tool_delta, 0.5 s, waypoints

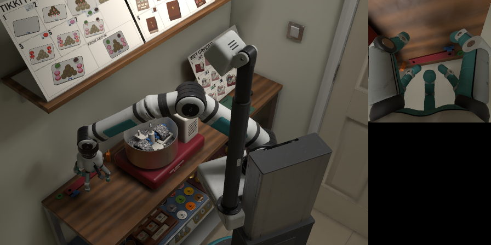R -376 1303 1117, -12 98 18, -93 -17 31, 66, tips 0 -73 147, 71 -23 146, 16 23 146, 12 -17 93, -27 -9 147. Base. Camera 2286, 0 68 74, 100 0 0

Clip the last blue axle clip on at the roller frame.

R556555570492503476501t500500500i500500500m500500500r500500500l500500500
